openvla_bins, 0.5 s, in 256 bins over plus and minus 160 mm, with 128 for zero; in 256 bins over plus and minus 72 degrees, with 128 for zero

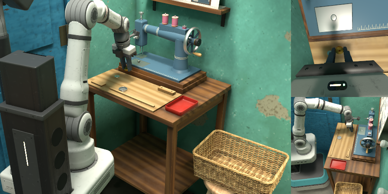R -89 -141 1849, 11 80 59, 76 31 -56, 25. Base. Camera 793, 1 -89 -46

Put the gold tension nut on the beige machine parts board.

127 154 132 116 123 137 1 128 128 128
